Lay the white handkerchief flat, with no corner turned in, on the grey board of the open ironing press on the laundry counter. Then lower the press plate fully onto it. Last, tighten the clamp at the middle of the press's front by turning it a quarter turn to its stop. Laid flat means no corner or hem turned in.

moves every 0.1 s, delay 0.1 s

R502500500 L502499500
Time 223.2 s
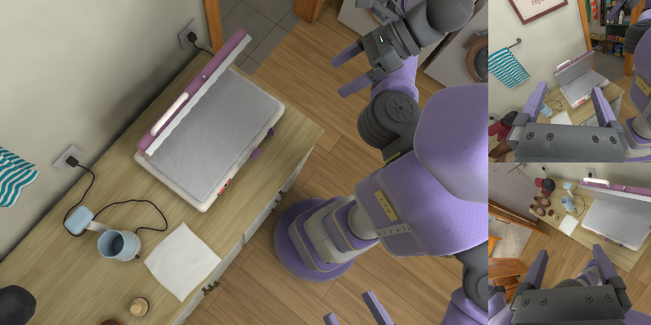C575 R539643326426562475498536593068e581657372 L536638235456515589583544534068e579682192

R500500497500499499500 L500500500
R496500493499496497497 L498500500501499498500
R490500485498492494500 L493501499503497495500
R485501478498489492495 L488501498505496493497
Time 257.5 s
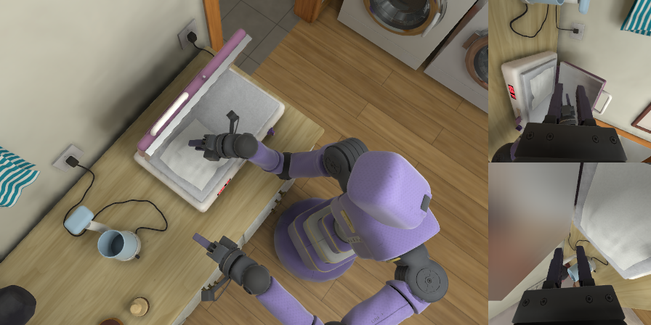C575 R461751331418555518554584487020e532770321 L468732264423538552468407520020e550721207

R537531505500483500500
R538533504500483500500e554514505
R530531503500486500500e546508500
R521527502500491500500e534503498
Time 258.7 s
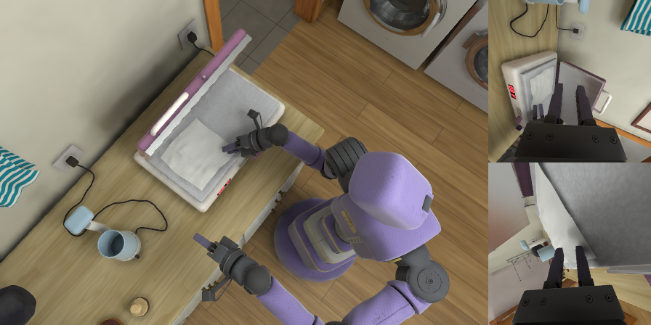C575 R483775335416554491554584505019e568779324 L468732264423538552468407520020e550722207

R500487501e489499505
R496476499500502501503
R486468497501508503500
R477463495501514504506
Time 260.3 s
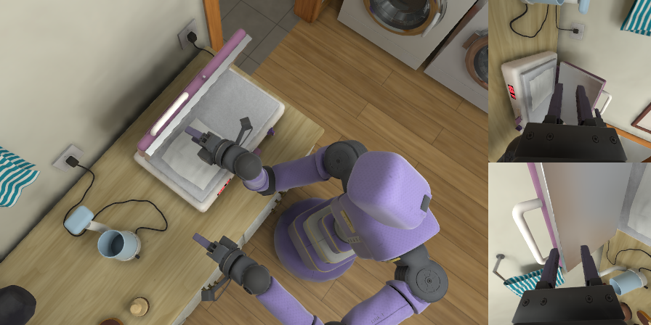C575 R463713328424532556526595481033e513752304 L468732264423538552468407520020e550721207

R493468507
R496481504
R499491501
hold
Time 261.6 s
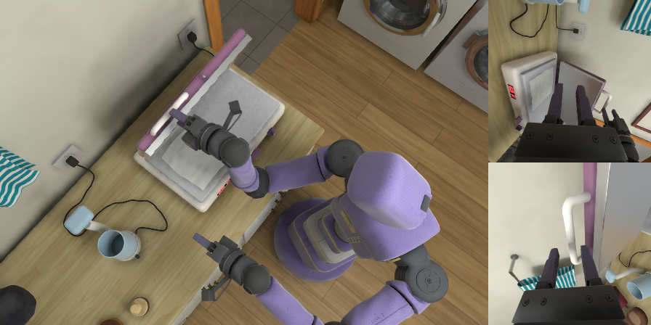C575 R457699333424531557525595481033e507738301 L468732264423538552468407520020e550721207

R489505510
R490504509
R493503507
R496502505
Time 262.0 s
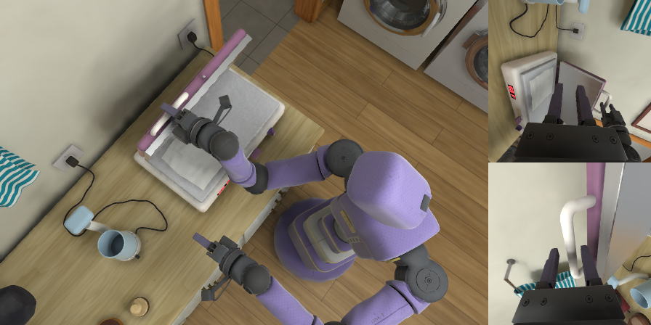C575 R451702337424531557525595481033e507738304 L468732265423538552468407520020e550721207

hold
hold
R503498499500500500492
hold
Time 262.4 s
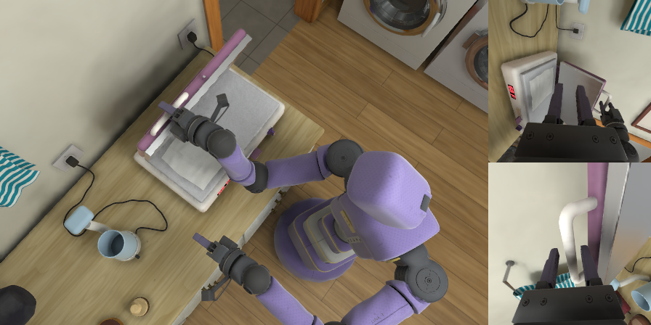C575 R450702339424531557525595481033e507739305 L468732264423538552468407520020e550721207

hold
R502499500500500500492
hold
R502498500500500501492
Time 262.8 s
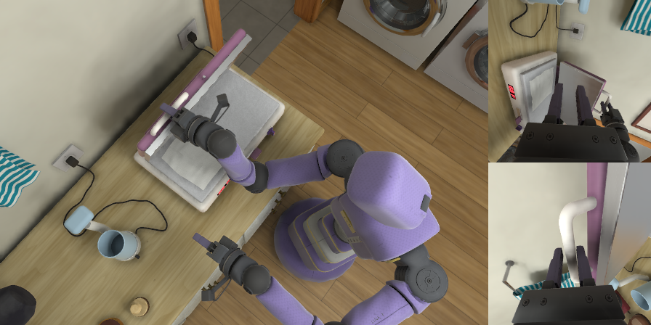C575 R450702338424532557525595481020e507739305 L468732264423538552468407520020e550721207

hold
R501496500501500501494
hold
hold
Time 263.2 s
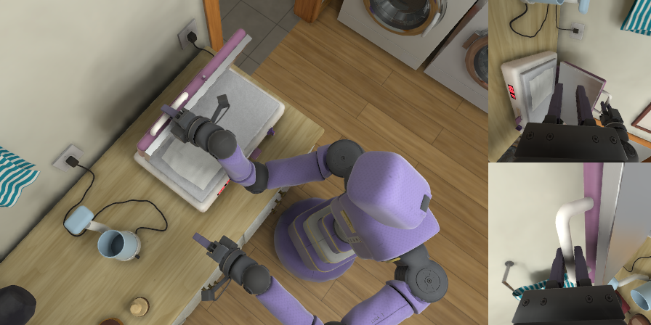C575 R450703338424532557525595481014e507739305 L468732265423538552468407520020e550721207

hold
R501496500500500500494
hold
R501496500501500501500
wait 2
R504497498
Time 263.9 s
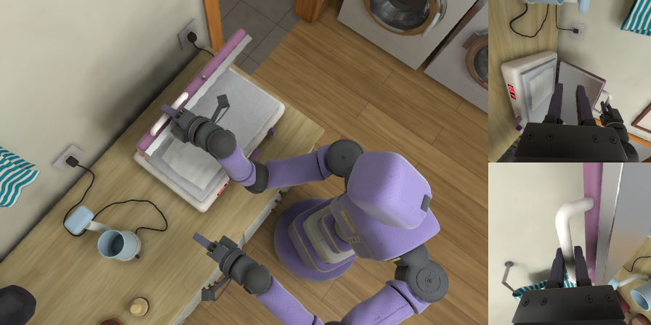C575 R450703338424532557525595480014e507739305 L468732265423538552468407520020e550721207

R508500494501500500500
R517505488500500499500
R524511482499500498500
R529517479498500497500
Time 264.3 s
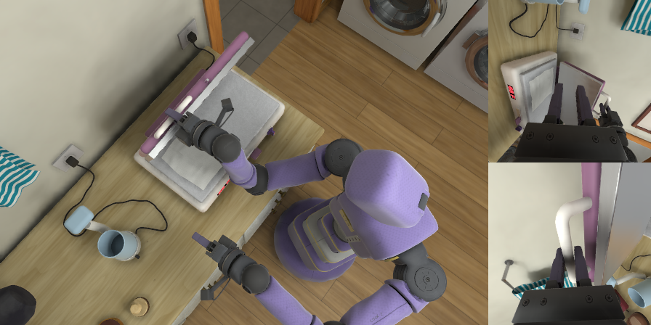C575 R454705336424532557525595480014e508741304 L468732265423538552468407520020e550721207

R532522476498500496500e514520482
R532526477498500496500e517522480
R530528478498500496500
R528531479497501495500
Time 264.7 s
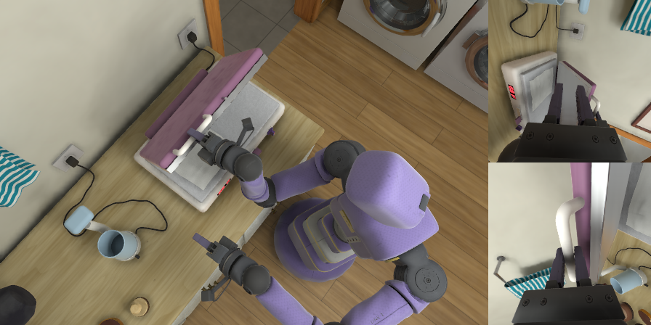C575 R466715326425536556528593478014e514750297 L468732264423538552468407520020e550721207

R526534481497501495500
R524536483497500496500
R522538484497500496500
R519540486497500496500
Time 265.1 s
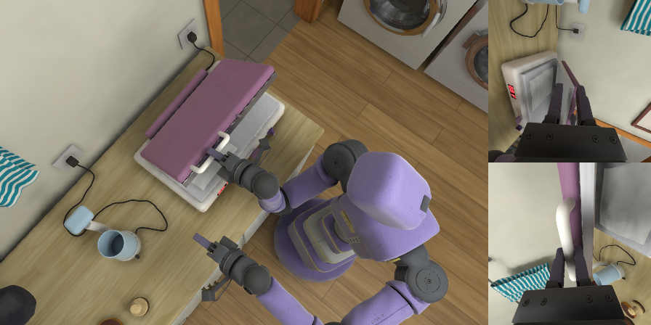C575 R477730318427541555532591475014e525762293 L468732264423538552468407520020e550721207

R517542488497500496500
R515543490497500496500
R512544492497500496500
R509544494497500496500e534514515
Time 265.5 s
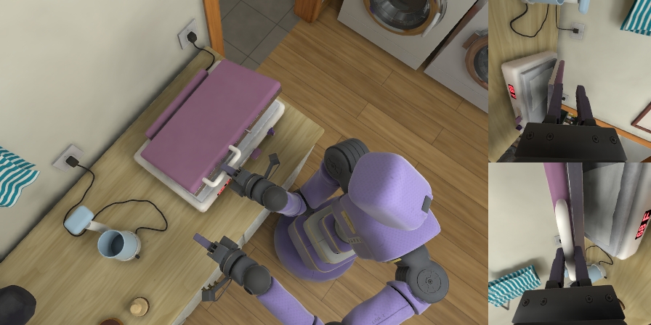C575 R484748313429546554536589472014e543773294 L468732264423538552468407520020e550721207

R507543495497500496500e529510517
R505538497497500496500
R504531499497500497500
R502523499498500498500
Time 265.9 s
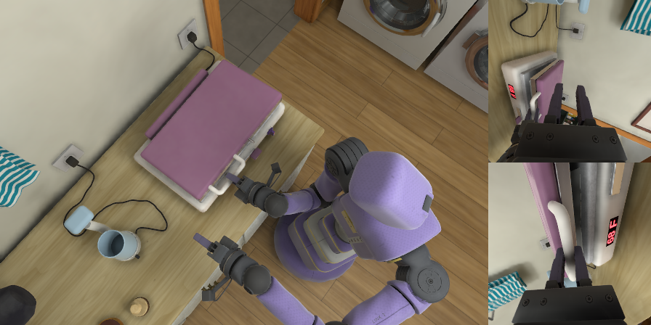C575 R486766311431551552540586469014e557778300 L468732264423538552468407520020e550721207

R502517500
R501512500498500499500
R501509500
R502505500
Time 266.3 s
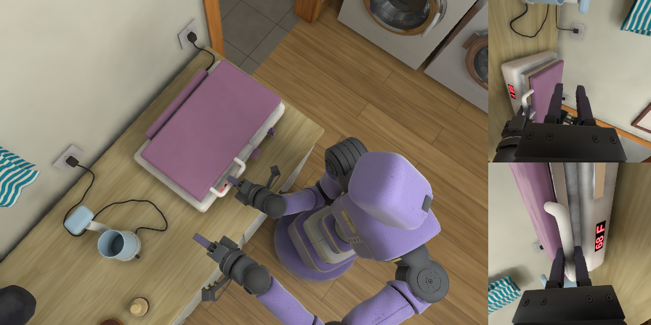C575 R486773311432552552542585469014e562779303 L468732264423538552468407520020e550721207

hold
R502502500499500499500
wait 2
R502502500499500499519
hold
